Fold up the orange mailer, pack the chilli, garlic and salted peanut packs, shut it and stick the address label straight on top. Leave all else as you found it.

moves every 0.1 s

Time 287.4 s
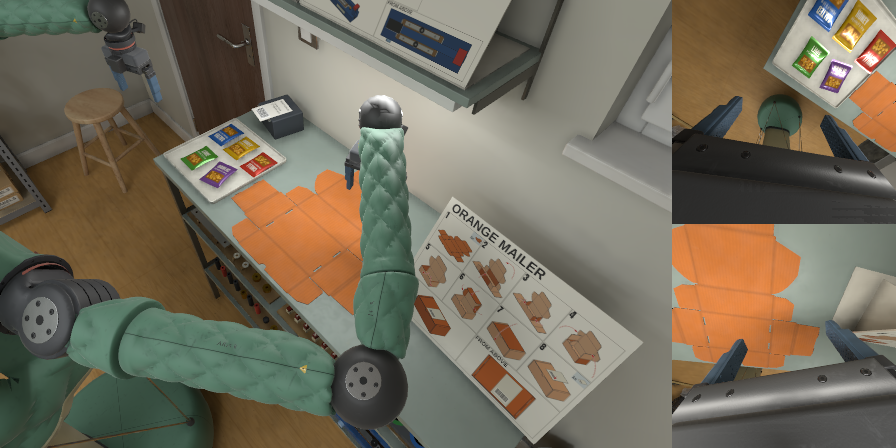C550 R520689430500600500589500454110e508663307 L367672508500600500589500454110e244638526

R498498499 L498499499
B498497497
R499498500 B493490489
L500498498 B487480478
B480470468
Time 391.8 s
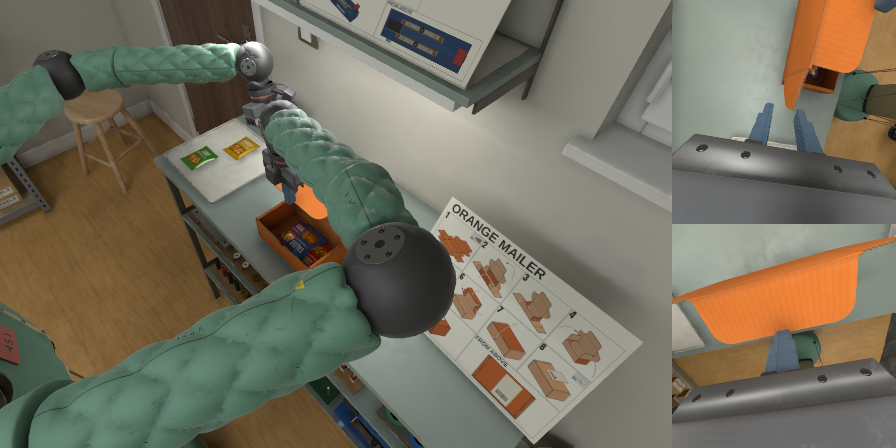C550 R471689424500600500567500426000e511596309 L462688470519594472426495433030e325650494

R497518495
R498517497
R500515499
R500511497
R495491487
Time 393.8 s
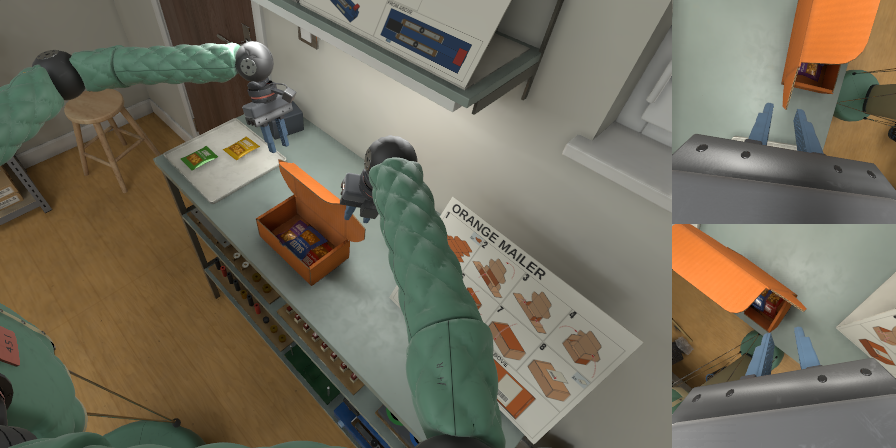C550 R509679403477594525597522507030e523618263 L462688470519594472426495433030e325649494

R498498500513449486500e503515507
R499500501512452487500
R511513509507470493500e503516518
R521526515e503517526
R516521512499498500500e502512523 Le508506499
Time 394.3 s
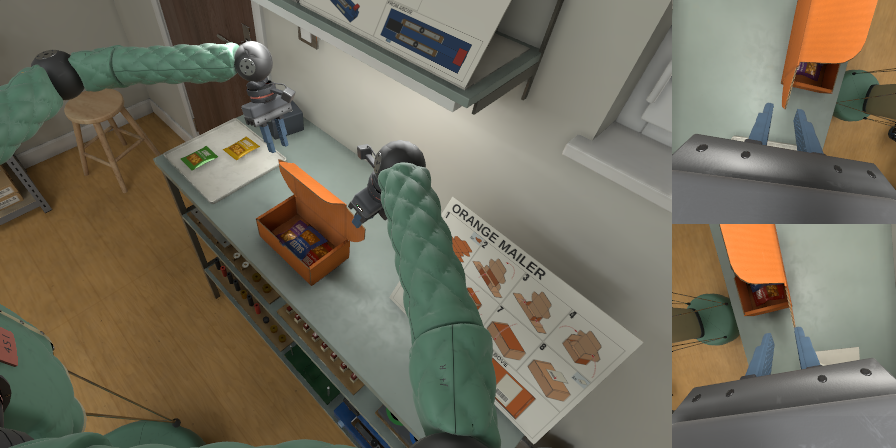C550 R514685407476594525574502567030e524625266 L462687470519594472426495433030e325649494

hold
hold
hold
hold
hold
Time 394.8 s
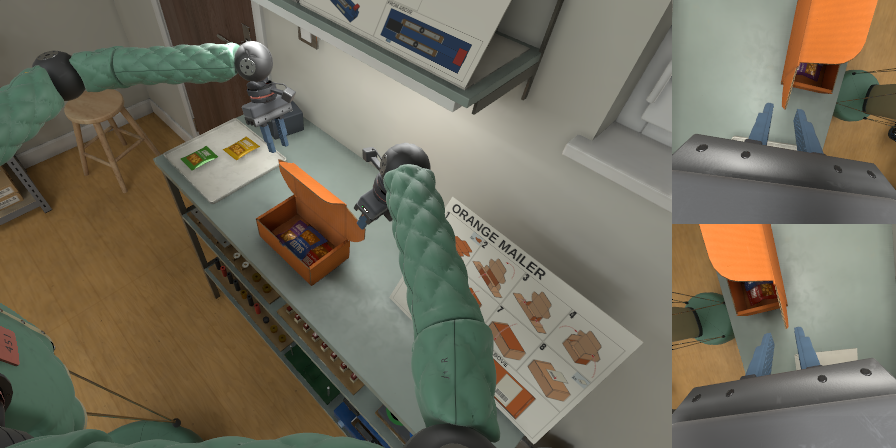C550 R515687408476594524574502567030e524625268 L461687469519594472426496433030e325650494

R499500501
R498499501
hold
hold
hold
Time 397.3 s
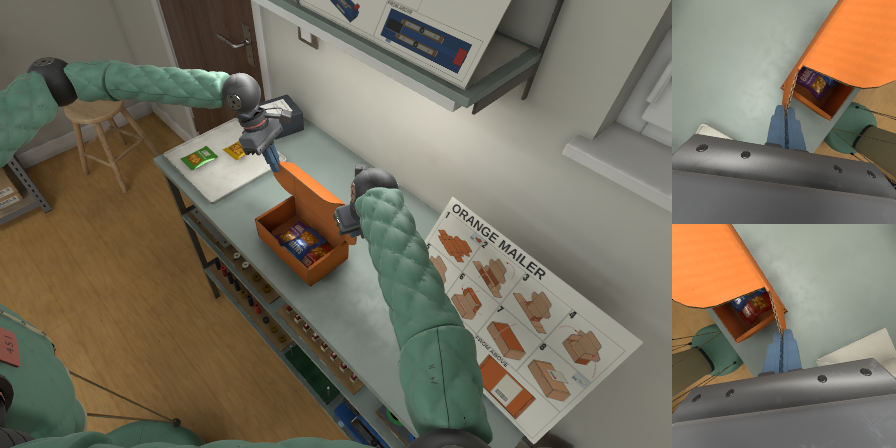C550 R508699409488594532594501533002e524625266 L460699462530594485459499409002e319654494

R491499498500519500500 L497499491500481501500
R491499498500519500500 L497499490500481501500
R491499498499519500500 L498499490500481500500e509498499
R490498500499519500500 L499499490500481500500
R490499500499520500500 L499499490500481500500
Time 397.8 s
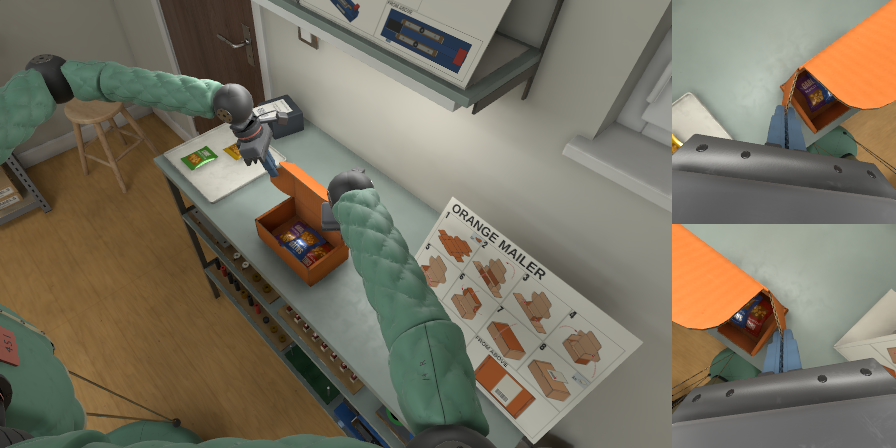C550 R504698408500594533600501497002e524622267 L459699457533594497494499400002e319652495

R490499501500519500500e499495515 L500499490500481500500
R490499501500519500500e499494516 L500499490500481500500
R490498502499519500500 L501499491499481500500
R490499502499519500500 L502499491499481500500
R491499503500519500500 L502499490500481500500
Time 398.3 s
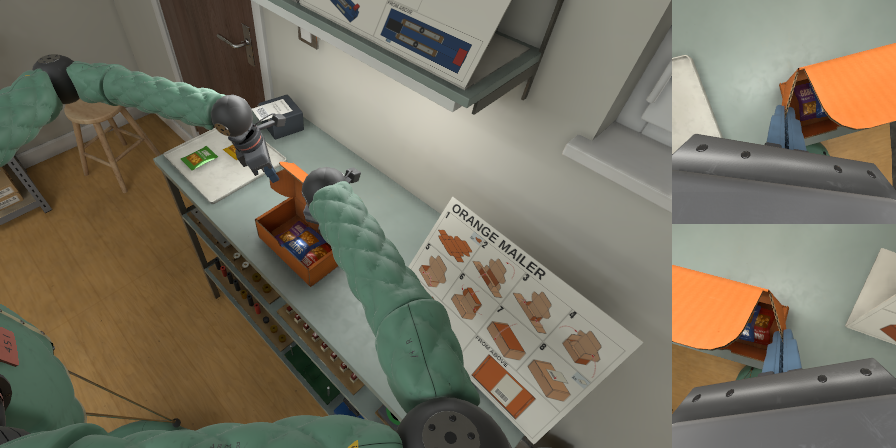C550 R499698409512594531592500462002e523618272 L459699453532594509530499405002e325652494

R492499504500518500500 L503499491500482500500
R492498504499519501500e498496524 L504498491500481500500e521500498
R492498504499519501500e497495525 L504499491500481500500
R492498505499518500500 L504499492500481500500
R492499504501517499500 L504499492501483499500
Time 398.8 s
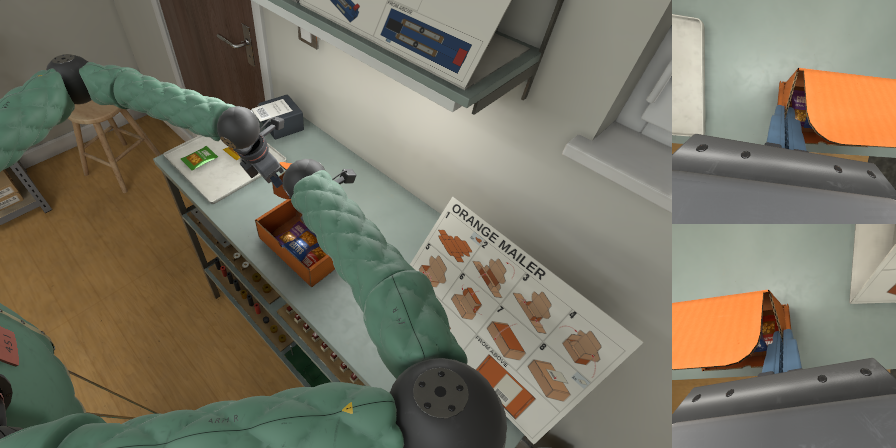C550 R496698411522594524573500432002e522615282 L461699449526594521562500421002e334652493

R491503499505511495500 L499503491505489494500
R490506494510504490500 L493506490510497489500
R488508491512500487500e502509498 L489508490512500487500
R489509491512499487500e502510499 L490509491512500486500
R491510492513499486500e502515502 L491511492512501486500
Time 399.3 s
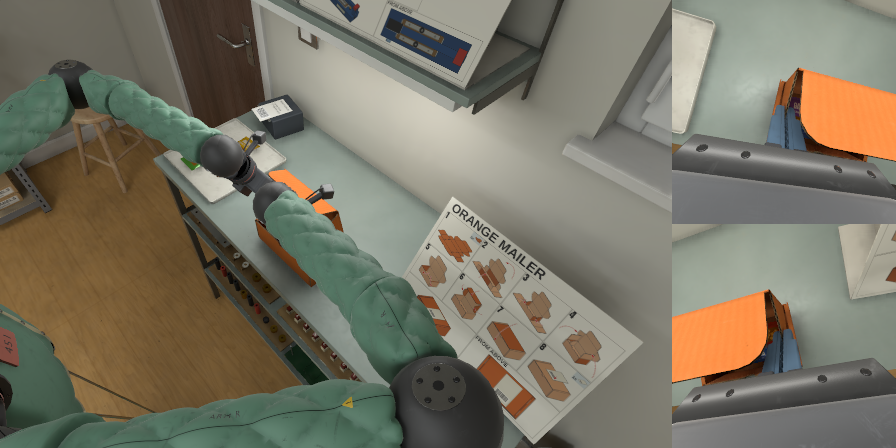C550 R491702409541584537566500425002e522617282 L459702445540584538569500428002e332656493

R492512493513500486500 L493512493513501486500
R493512494513500486500 L493513493513500486500e495518498
R493512494512500487500 L494513493513500487500e496517499
R493513494512500487500 L494513493513501487500e497520497
R494514495513499486500 L494514494513501486500e497523496
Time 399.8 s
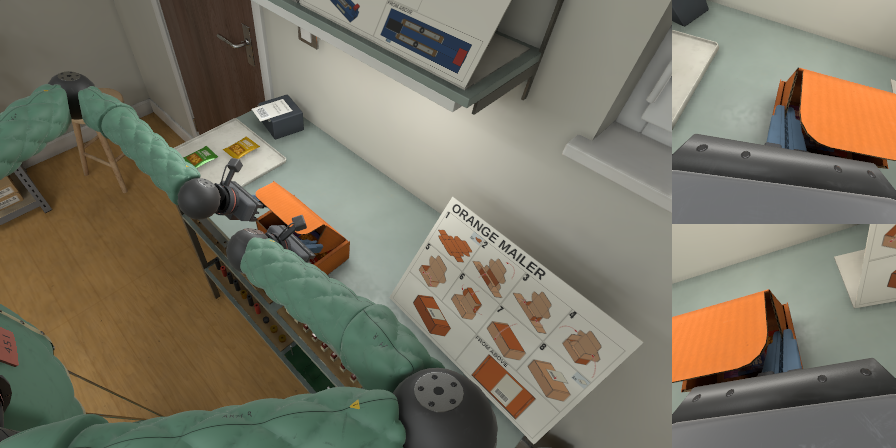C550 R488709406560560553566501425002e524628283 L455709441558560555569499428002e328664492

R495514496513499486500 L495515495513500486500e497524497
R496513497512500487500 L496514496512500487500e500523495
R496507498507500492500 L497509497507501492500
hold
R499499499
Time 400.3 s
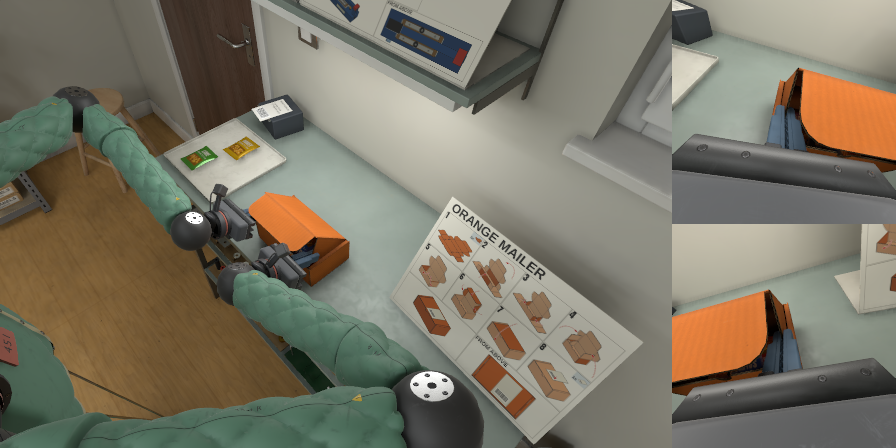C550 R486714405569539562566502425002e524638287 L454714440567539563569498427002e327672491

hold
hold
hold
hold
R499498500500500500518
hold
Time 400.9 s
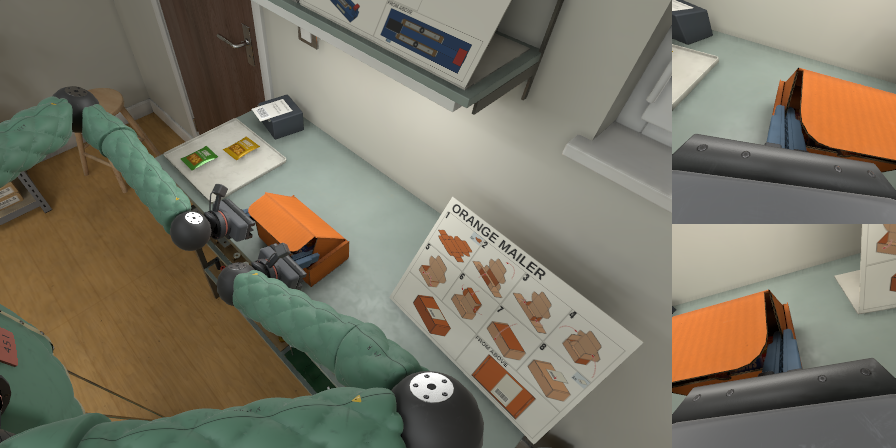C550 R486714405568539562567501425007e524638287 L454714440567539563569498427002e327672491

hold
hold
R497497496
R488492488e500498499
R486488480499499502500e501493489
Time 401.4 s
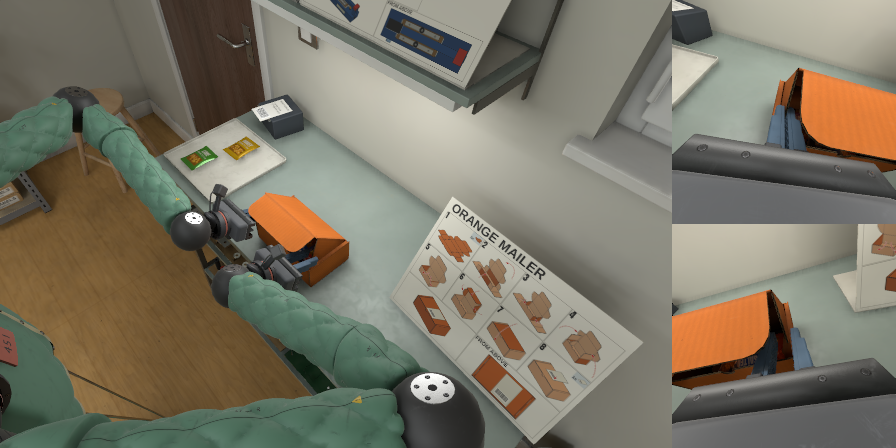C550 R483712402568540562567502426020e524637286 L454714440568539563568499427002e327672491

R501487476496496508500e502485462
R516488474493494513480e503478437
R522487475492493516500e499475432
R521486481491493517500e496474440
R522484492491492517500e493474455
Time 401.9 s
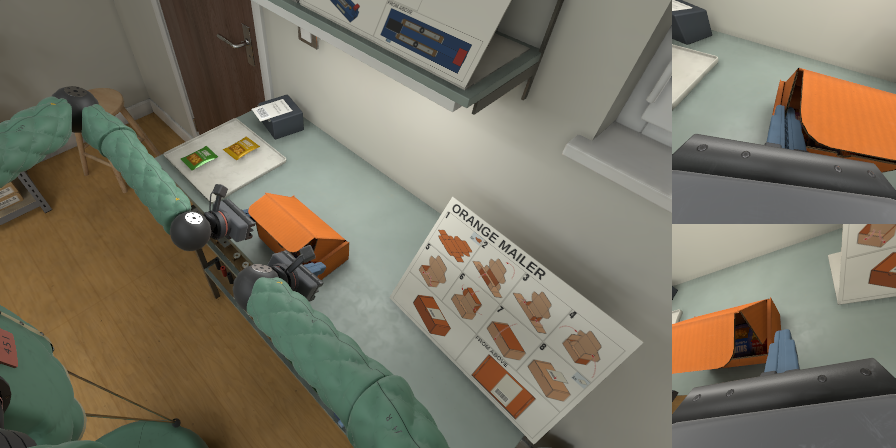C550 R491706390548562562573510433000e524626258 L454714440567539563568499427002e326672491

R525483502491492517500e492472470 L499500500500500500500
R526483511491493517500e493469488
R524485517492494517500e495471503
R519487522492495517500e498481515
R512490524491497517500e502495524
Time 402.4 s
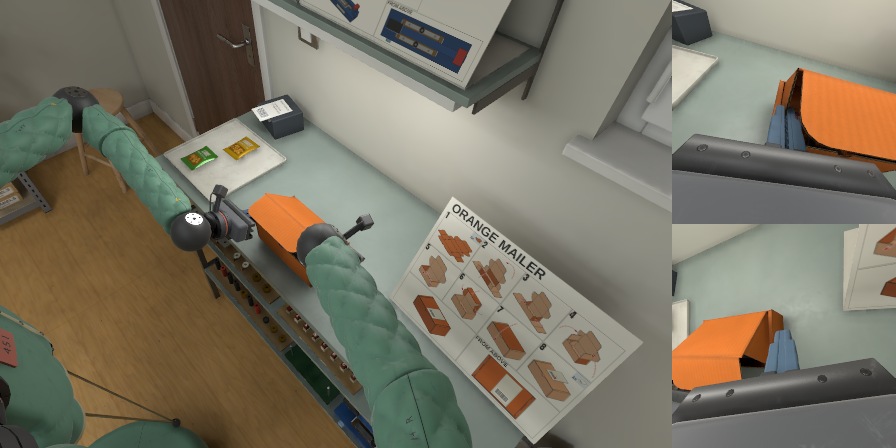C550 R504699398518582555575524439000e520612251 L454714440568539563568499427002e327672491

R507492527490498517500e503498534
R503493529491498517500
R499494529491497518500
R491496528491498517500 L499499500
R480500534490499515500e502510554
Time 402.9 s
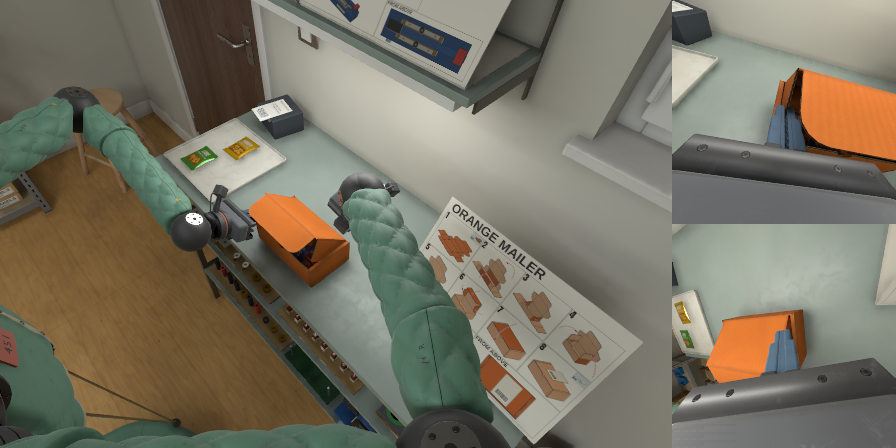C550 R504697413489591540568536436000e522612267 L454714440568539563568499427002e327672491

R470505539489499513500e499509563
R463509542490500511500e496511568
R461513538492500508500e494512560
R457516531e492509553
R459518522e493510541
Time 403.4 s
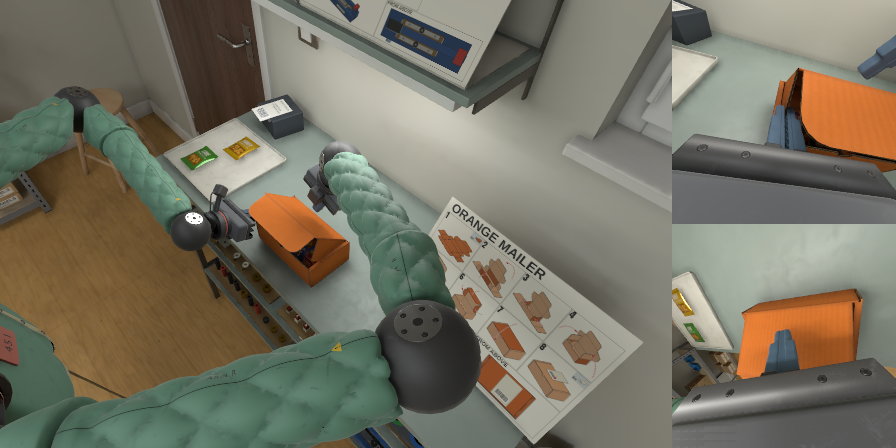C550 R484704434475593527563537432000e520615297 L454714440568539562568499427002e327672491

R477515510e496511525
R493511502e499512513 L499499499500500500518
R500506498e501511505
Re500508506
L500499499
